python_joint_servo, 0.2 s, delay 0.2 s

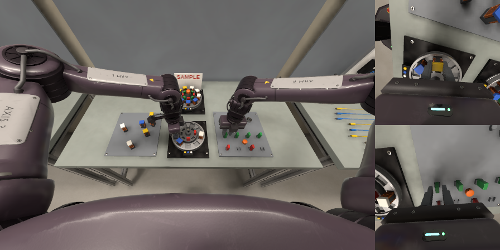R joints 103 40 -125 103 -63 5 -29, 467 -205 41, -1 0 -100, -1 -100 0, 23. L joints 100 20 -116 98 -67 6 87, 457 62 57, 0 0 -100, 99 17 0, 25. Torso joints 779. Base. Head 0 55. Camera 129 -1 610, 56 0 -83, 0 -100 0
right.servo_j([1.806, 0.699, -2.177, 1.790, -1.095, 0.080, -0.511])
right.gripper.move(0.023)
left.servo_j([1.741, 0.346, -2.016, 1.712, -1.163, 0.101, 1.522])
left.gripper.move(0.025)
torso.move(0.779)
base.move(0.000, 0.000, 0.000)
head.move(0.000, 0.967)

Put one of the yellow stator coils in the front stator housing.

right.servo_j([1.786, 0.694, -2.182, 1.776, -1.078, 0.068, -0.517])
left.servo_j([1.720, 0.339, -2.026, 1.697, -1.149, 0.086, 1.514])
left.gripper.move(0.000)
head.move(0.001, 0.967)
